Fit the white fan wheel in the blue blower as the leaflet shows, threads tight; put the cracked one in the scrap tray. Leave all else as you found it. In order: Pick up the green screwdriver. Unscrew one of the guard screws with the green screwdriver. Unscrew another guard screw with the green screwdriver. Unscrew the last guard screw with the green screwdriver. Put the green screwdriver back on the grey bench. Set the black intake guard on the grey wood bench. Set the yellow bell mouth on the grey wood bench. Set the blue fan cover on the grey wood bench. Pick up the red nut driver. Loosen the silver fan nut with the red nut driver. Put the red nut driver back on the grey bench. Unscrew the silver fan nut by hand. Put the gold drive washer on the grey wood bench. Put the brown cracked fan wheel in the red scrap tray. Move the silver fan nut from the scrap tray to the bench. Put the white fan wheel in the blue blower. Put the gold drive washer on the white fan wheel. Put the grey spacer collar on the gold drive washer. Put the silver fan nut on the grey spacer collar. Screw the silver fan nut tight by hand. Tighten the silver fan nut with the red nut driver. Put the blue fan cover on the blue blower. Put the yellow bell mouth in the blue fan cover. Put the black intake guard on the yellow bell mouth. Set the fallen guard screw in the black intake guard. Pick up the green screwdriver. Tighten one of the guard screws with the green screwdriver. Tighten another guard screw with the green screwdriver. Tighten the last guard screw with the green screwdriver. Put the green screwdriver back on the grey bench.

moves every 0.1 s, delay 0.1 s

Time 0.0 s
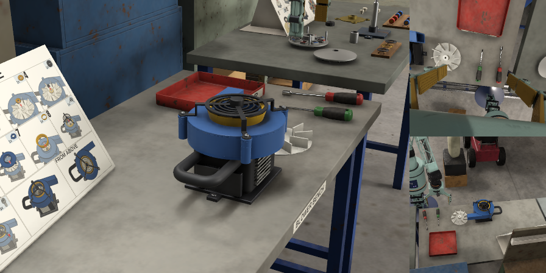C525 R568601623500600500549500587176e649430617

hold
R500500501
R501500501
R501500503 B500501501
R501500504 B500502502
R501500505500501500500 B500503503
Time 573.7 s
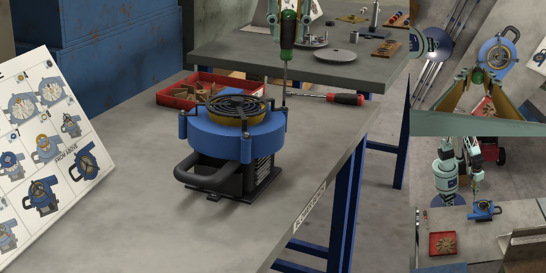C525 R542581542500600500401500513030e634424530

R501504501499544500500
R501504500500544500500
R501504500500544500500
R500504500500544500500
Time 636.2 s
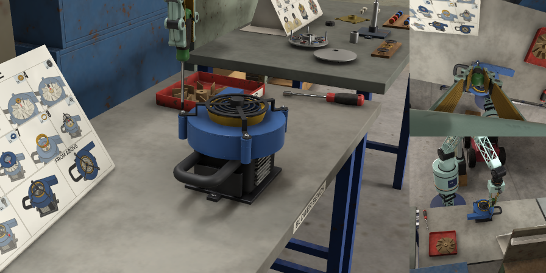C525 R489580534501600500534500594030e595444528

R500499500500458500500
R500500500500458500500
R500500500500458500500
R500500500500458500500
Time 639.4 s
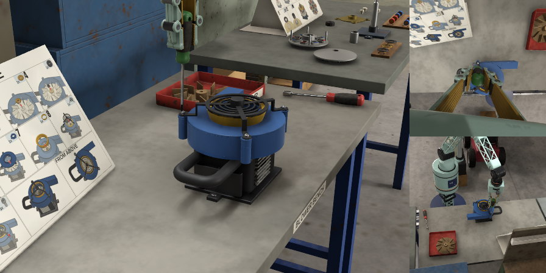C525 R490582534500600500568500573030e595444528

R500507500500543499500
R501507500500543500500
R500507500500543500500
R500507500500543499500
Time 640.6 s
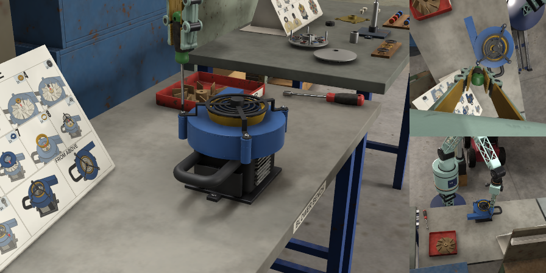C525 R490582534499600500552500414030e595444528

R500507500500535499500
R501507500500520500500
hold
hold
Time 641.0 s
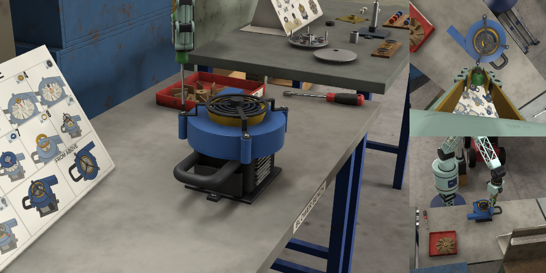C525 R490582534499600500515500401030e595444528

hold
R500501500
R500496500500498500500
R500495500500484500500
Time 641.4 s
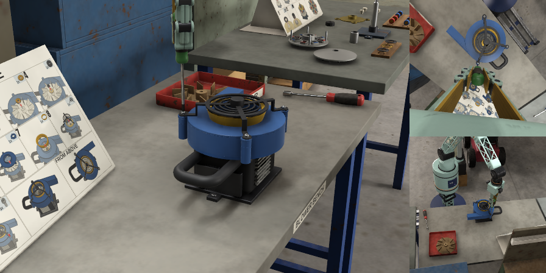C525 R489582534500600500515500401030e595444528

R500496500500468501500
R500500500500459500500
R500500500500458500500
R500500500500458500500
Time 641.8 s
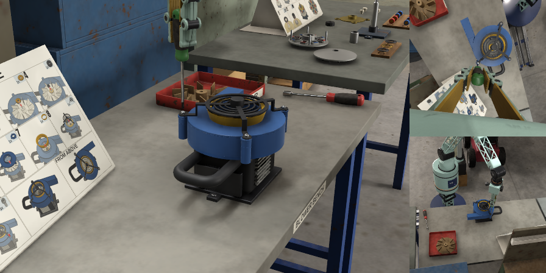C525 R490581534500600500558500418030e596444528

R500500500500458500500
R500500500500458500500
R500500500500459500500
R500500500500458500500
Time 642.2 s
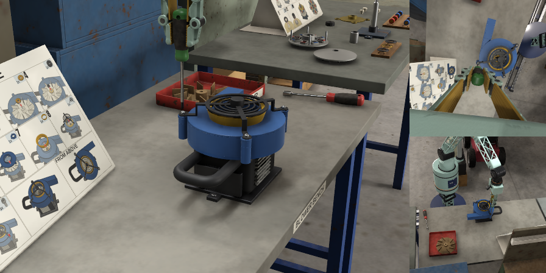C525 R489581534500600499594500466030e596444528

R500500500500458500500
R500500500500458499500
R500500500500458499500
R500500500500458500500
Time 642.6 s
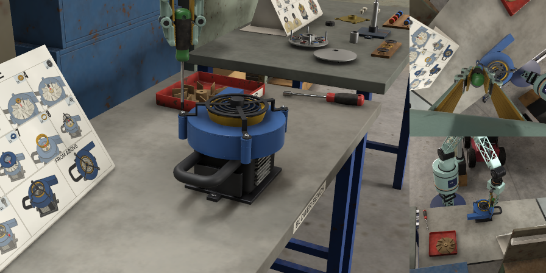C525 R489581534500600499596500527030e595444528

R500499500500458500500
R500499500500458500500
R500500500500458500500
R500500500500458500500
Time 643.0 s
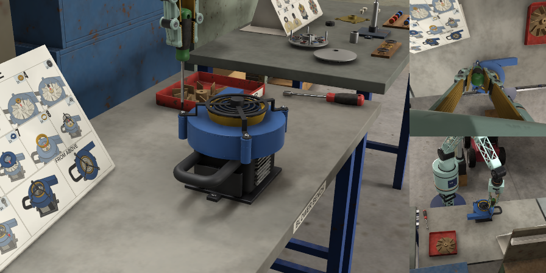C525 R489581534501600500563500577030e595445528

R500500500500458500500
R500500500500458500500
R500500500500458500500
R500499500500458500500
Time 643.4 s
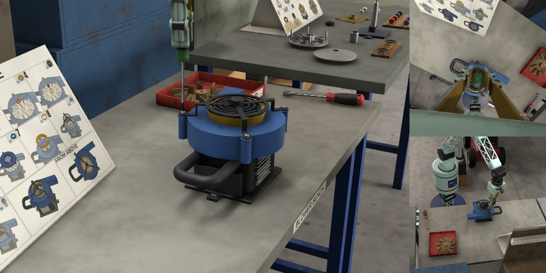C525 R489581534501600500507500600030e595445528

R500500500500458500500
R500500500500458500500
R500500500500458500500
R500500500500458500500
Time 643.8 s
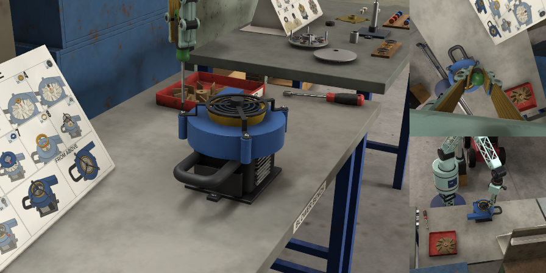C525 R489581534501600501448500586030e595445528

R500500500500458500500
R500499500500458500500
R500499500500458500500
R500500500500458500500
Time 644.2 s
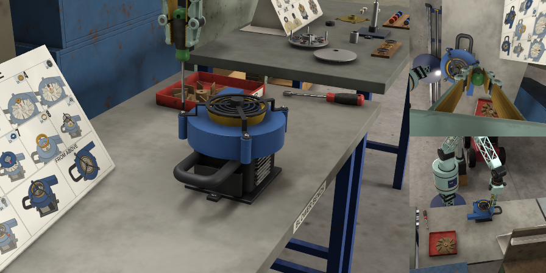C525 R489580534500600501408500540030e595444528

R500504500500458500500
R500507500500458500500
R500509500500466500500
R500505500500495500500
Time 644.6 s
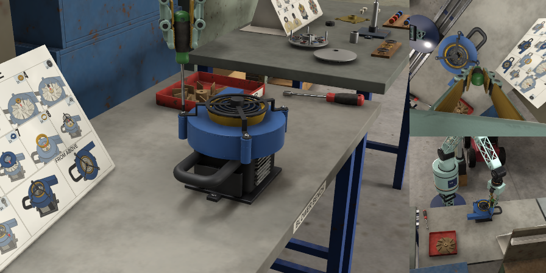C525 R489582534500600501402500481030e595445528

R501503500500525500500
R500503500500541500500
R500503500500544500500
R500503500500543500500
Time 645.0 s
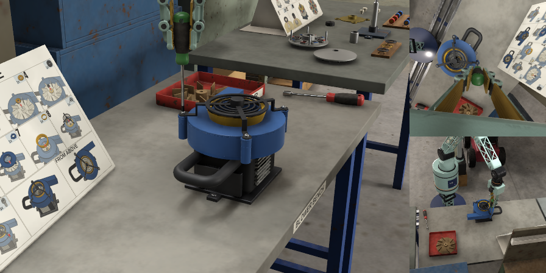C525 R489582534500600501401500514030e595445527

R500503501499543500500
R500503501499543500500
R500503501500544500500
R500503499500544500500
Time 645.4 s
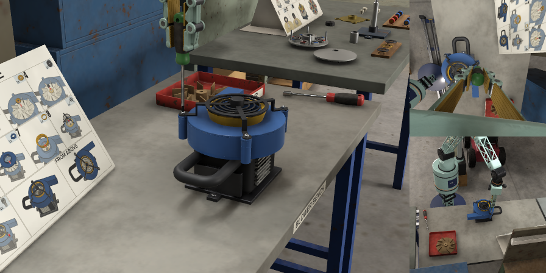C525 R489582534501600500427500568030e594445528

R500503499500544500500
R500503500500543500500
R500503500500543500500
R500503500500543501500
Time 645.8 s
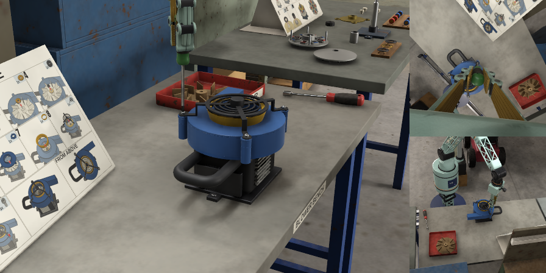C525 R489582534501600501480500598030e594445528

R500503500500543501500
R500503500500544500500
R500503500500544500500
R500503500500543500500
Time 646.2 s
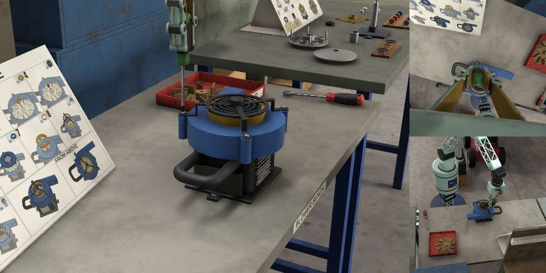C525 R489583534501600500540500591030e594445528

R500503500500543501500
R500503500500544500500
R500503500500543500500
R500503500500543500500
